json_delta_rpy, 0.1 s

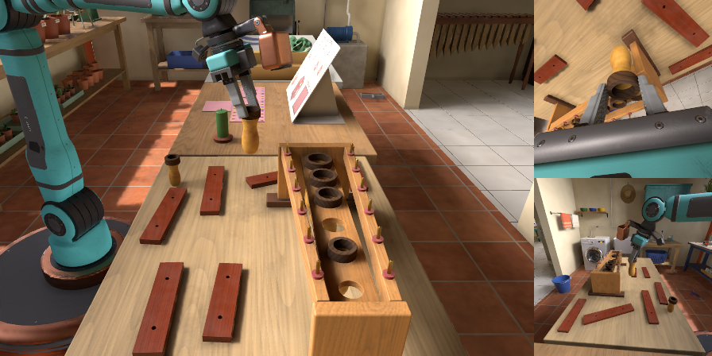R 602 -267 242, 29 -16 -94, 47 88 0, 44. Camera 582 -1049 506, 7 87 -48, 100 -8 0

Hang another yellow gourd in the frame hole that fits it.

{"arm": {"position": {"x": 9.3, "y": -19.8, "z": 8.8}, "rotation": {"roll": 0.1, "pitch": 0.0, "yaw": -1.0}, "grip": 0.31}}
